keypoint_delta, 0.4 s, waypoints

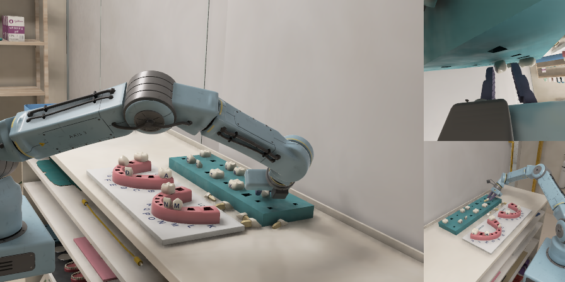R 171 417 1249, -8 65 76, -99 0 -10, 27. Base. Camera 471, 1 23 97, 100 -6 0

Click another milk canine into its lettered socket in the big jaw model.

R498505506 B500500500
